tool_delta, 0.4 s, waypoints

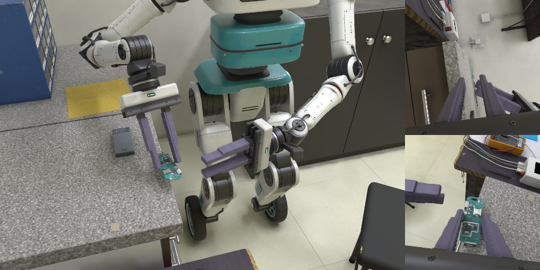R -84 532 628, 26 82 -51, -89 0 -46, 38. L 10 546 626, -86 0 -51, 0 -100 0, 30. Camera 581, 0 59 81, 100 1 0

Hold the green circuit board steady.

R505483504503500495496 L500501517500500500500
